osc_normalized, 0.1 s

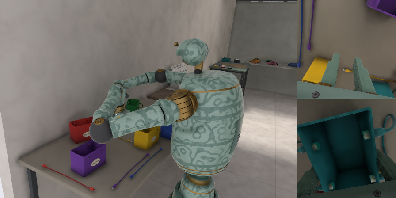R 610 -90 89, 0 1 -100, -100 -8 0, 89. L 401 175 160, 0 -16 -99, 100 4 -1, 26. Base. Camera -208 1049 688, 44 -84 -31, -88 -48 6

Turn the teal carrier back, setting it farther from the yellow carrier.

[0.000, 0.000, 0.000, 0.000, 0.000, 0.000, -1.00, 0.000, 0.000, 0.000, 0.000, 0.000, 0.000, -0.19, 0.000, 0.000, 0.000]
